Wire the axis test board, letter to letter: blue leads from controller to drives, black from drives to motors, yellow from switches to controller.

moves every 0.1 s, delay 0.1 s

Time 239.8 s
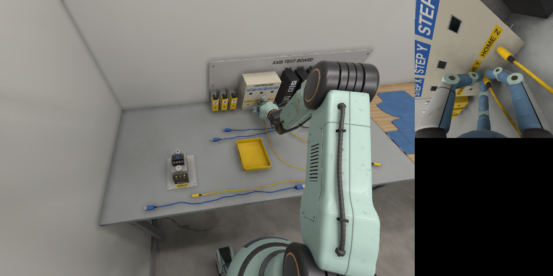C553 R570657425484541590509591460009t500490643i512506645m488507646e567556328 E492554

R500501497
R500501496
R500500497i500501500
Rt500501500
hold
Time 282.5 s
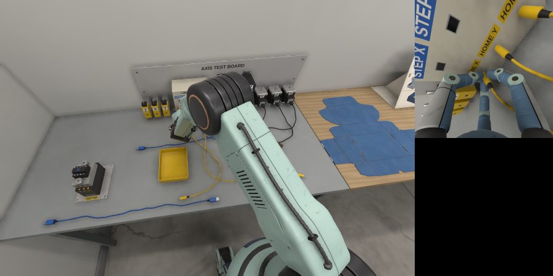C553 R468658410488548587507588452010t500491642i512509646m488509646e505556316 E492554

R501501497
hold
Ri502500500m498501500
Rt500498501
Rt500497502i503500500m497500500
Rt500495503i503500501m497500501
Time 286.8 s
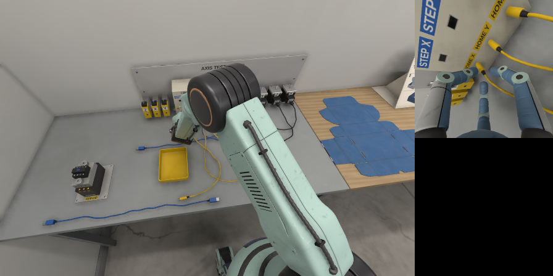C553 R469654400487553584509585448026t500479646i518511647m481511647e507546310 E492554

R488487473489484489500m501500500
R488492479487481487500t500499500i501500500m499500500
R488495483486478488500
R488496484487476491500m499500500
R488496485489475493500
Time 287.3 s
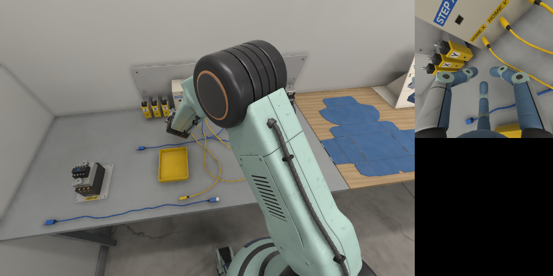C553 R462649387475573563544567441027t500478646i518511647m481511647e512535304 E492554

R489497486490475495500
R490498488492478498500
R492499492495482500500
R493499493496484502500
R492499492496482503500
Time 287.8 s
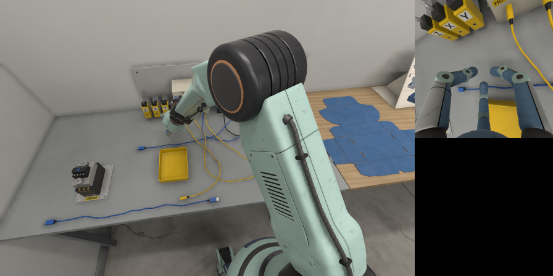C553 R456649380459582539570556455028t500478646i519511647m481511647e516534306 E492554

R490499490497477504500
R488501488498474507500
R488501487498473509500
R486502486499474511500
R483504484501475512500
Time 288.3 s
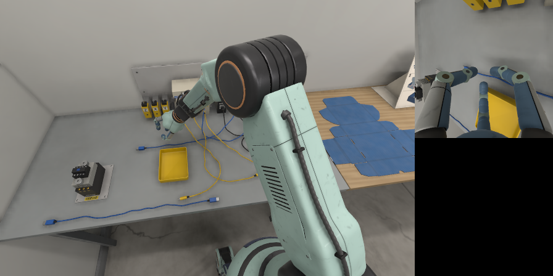C553 R450649373438578512576563486028t500478646i519511647m481511647e518539312 E492554

R480510481501480510500
R478517481499488506500
R481520486499495503500
R487519492500498501500
R494514498
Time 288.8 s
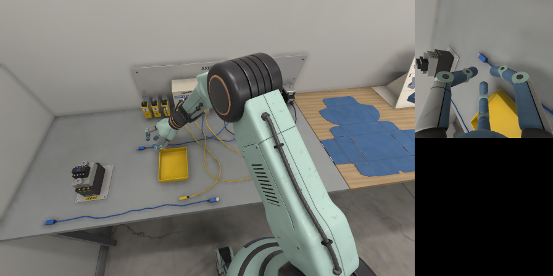C553 R439656363428569495569572505028t500478646i519511647m481511647e513549316 E492554

hold
R500501500
hold
hold
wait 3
R491502501
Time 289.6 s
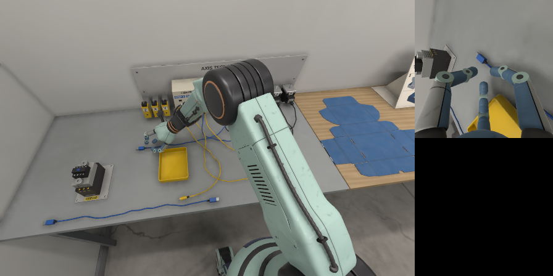C553 R438658363428569495569572506028t500478646i519511647m481511647e512550317 E492554

R483505502500499500500
R479508503499498500500
R479508503499498500500
R483508502
R486508500501499500500
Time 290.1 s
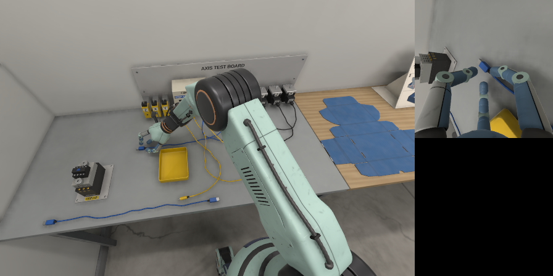C553 R429662364428569492569572507028t500478646i519511647m481511647e507557318 E492554

R490508500
R492508499
R495506499
R498503500t500504500i496498500m504498500
R500503500
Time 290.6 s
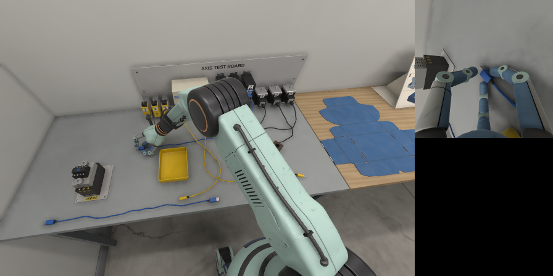C553 R424665364428569492569572508027t500478646i518510646m481510646e504561318 E492554

R500503500t500504500i496498500m504498500
R500503500t500504500i496499500m504499500
R500504500t500504500i496499500m504499500
Rt500504500i500502500m500502500
R499503500t500504500
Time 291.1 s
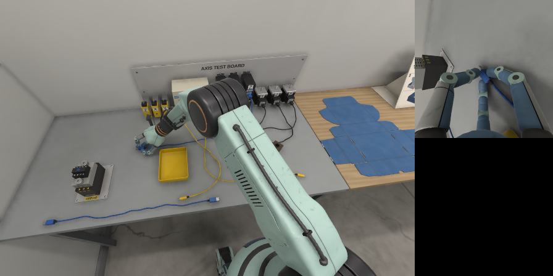C553 R424666364428569492569572508014t500485646i514505646m486505646e504561318 E492554

Rt500504500
Rt500504500m500503501
Rt500504500m499503501
Rt500502499i498501500m503501500
R500500500t500505497i492498497m508498497
R500498500t500509495i487495494m513495494
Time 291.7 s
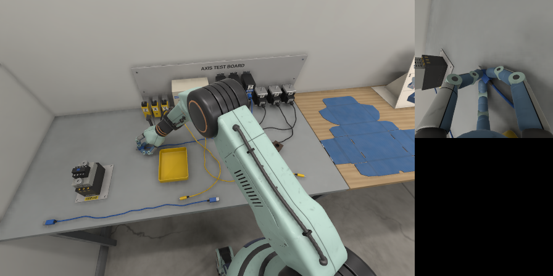C553 R424666364428569492569572508012t500490647i514506645m486506646e504561318 E492554

R499495500t500509495i487495493m513495493
R500492500t500506496
R500490500t500504498i487495493m513495493
R500487500t500503498
R500483500
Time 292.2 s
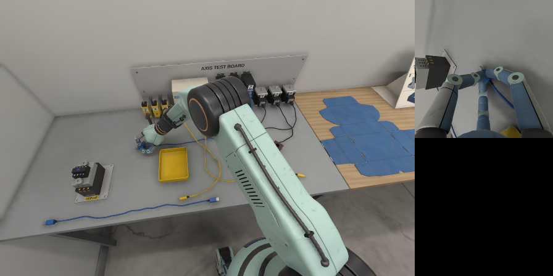C553 R424663364428569492569572508007t500494644i513505645m487506645e505558317 E492554

R500482500i487496493
R500484500
R500490500t500503499
R500495500m514496493
R500498500i486496493
